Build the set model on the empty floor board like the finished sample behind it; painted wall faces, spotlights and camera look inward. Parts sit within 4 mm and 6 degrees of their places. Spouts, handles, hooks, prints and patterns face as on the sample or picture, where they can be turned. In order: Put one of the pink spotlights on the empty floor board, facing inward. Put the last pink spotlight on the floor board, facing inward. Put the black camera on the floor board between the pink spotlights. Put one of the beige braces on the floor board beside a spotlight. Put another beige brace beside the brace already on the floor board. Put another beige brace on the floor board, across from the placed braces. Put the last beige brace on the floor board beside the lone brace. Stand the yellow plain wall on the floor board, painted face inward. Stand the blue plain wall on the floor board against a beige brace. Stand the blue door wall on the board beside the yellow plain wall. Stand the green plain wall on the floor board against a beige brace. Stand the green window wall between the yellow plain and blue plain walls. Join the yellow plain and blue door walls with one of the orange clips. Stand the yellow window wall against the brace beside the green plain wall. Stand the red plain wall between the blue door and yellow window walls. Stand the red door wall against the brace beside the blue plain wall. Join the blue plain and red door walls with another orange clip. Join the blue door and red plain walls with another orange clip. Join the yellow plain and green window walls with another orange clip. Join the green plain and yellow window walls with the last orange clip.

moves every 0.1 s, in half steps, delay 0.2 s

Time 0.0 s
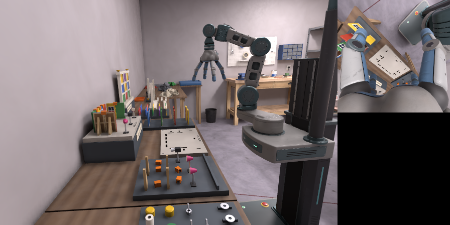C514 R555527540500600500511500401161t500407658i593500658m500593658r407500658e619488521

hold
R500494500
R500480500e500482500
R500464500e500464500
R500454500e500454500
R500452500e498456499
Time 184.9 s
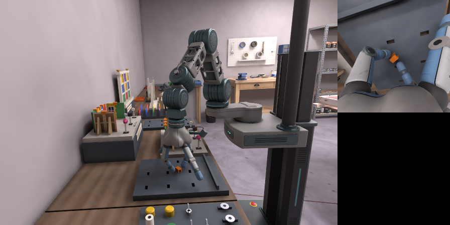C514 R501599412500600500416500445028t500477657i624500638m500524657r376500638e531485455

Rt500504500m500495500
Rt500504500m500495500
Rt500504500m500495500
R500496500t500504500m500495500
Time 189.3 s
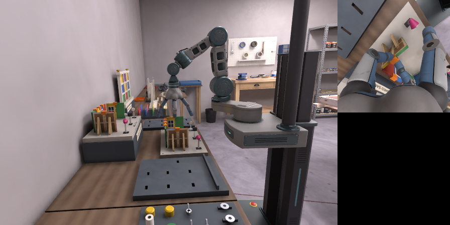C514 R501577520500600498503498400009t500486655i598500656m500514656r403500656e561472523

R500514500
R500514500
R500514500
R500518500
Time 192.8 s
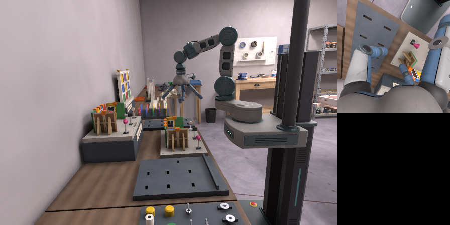C514 R513560548500600500472500404049t500466657i624500639m500534658r376500639e578472527

hold
hold
hold
hold
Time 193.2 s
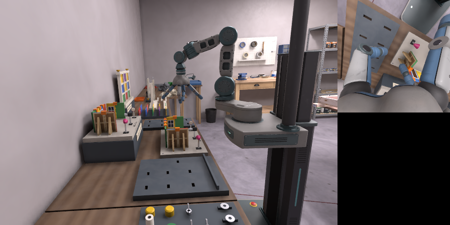C514 R513560548500600500472500404049t500466657i624500639m500534658r376500639e578472527

done
